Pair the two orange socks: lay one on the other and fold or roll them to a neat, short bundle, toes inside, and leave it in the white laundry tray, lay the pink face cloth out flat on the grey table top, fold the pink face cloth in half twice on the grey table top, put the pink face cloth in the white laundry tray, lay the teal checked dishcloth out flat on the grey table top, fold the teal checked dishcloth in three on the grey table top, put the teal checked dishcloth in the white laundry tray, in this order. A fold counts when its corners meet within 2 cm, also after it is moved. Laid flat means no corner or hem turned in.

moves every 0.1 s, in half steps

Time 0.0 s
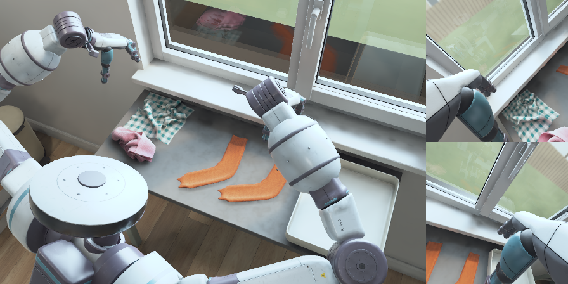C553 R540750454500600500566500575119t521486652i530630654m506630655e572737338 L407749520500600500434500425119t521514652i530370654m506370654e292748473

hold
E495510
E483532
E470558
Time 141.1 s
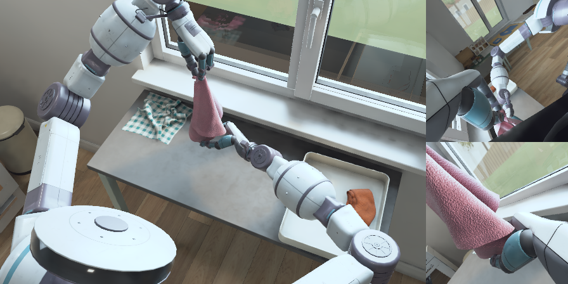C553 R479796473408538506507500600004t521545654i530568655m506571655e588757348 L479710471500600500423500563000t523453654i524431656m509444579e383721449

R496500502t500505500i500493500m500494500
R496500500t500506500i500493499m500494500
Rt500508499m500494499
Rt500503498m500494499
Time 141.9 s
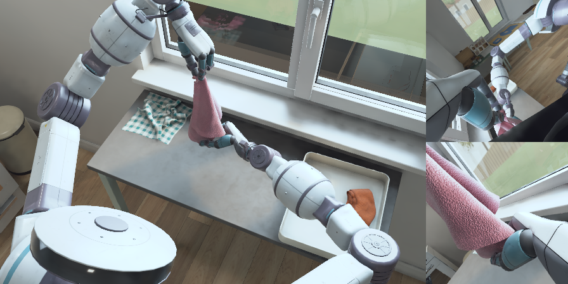C553 R478796473408538506507500600000t521547654i531565656m506564654e588757348 L479710470500600500423500563000t523453654i524431656m509444579e383721449

Rt502522493
hold
hold
hold
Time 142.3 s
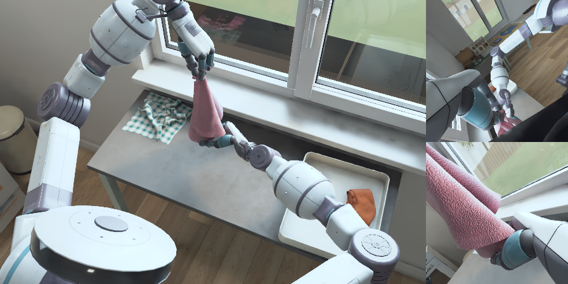C553 R478796473408538506507500600000t521548654i532565656m506564654e588757348 L479710470500600500423500563000t523453654i524431656m509444579e383721449

hold
R509490496502498490500 L492520501496488502500
R519478489504498480500e516412501 L485542505493476503500
R528466485505496473500 L476560506489468505500e443538495
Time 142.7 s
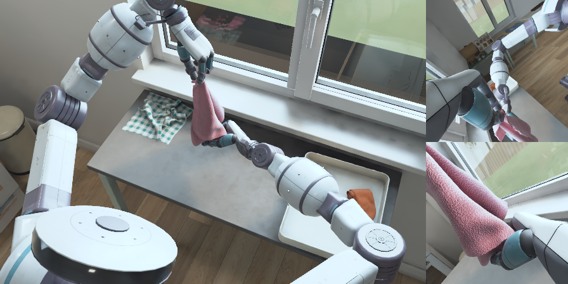C553 R481793471411545506506498600000t521548654i532565656m506564654e589749348 L478715471499600497416500555000t522453653i524431656m509444579e379724449

R527466481504494470500 L474560505488464503500e435538492
R529466482503494468500 L476564506488462503500e431538489
R531466481503496468500 L476564506488462503500e435540488
R531466481505496467500 L476564506488462503500e437534487
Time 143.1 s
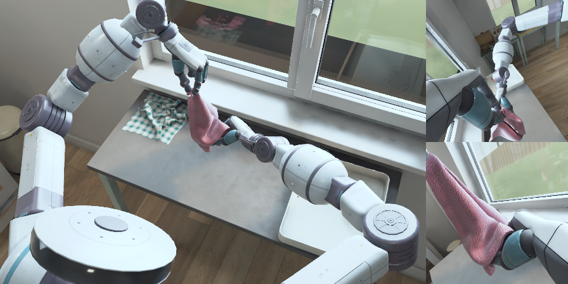C553 R488788467423563505502494600000t521548654i532565656m506563654e591724348 L473728472498599488405501531000t522453653i524431656m509444579e367732447

R529464482504494465500 L476564506490462502500
R525464482503494463500 L475568507490464502500
R524458485503494463500 L475566507488466503500
R522458486504494461500 L477568508488468503500
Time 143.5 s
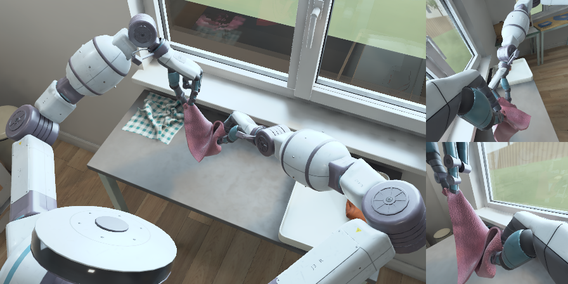C553 R494781464440580505497491600000t521548654i532565656m506563654e585697347 L468742473499598480400500506000t521453653i524431656m509444579e355739444

R518458485504492461500e444372497 L484564507489472501500
R515456489506492460500e442384493 L487560506491478500500
R512460488504494461500e446404492 L487556506491482500500
R511458491503494459500e455422488 L491556504491486500500
